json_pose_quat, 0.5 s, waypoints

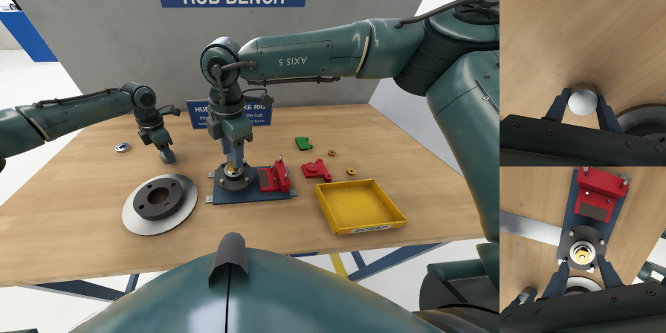R 426 9 125, 1 1 -100, -87 -49 -2, 49. L 564 241 19, 0 0 -100, -81 -59 0, 46. Base. Head -5 46. Camera 109 -7 412, 69 -6 -72, -9 -100 0
{"right": {"position": [0.426, 0.009, 0.125], "rotation": [0.006, -0.863, 0.506, -0.005], "gripper": 0.049}, "left": {"position": [0.564, 0.241, 0.019], "rotation": [0.001, -0.891, 0.454, 0.001], "gripper": 0.046}, "base": [0.000, 0.000, 0.000], "head": [-0.089, 0.803]}

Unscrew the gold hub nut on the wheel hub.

{"right": {"position": [0.427, 0.009, 0.125]}, "left": {"position": [0.564, 0.241, 0.017], "rotation": [0.000, -0.891, 0.454, 0.002], "gripper": 0.061}}
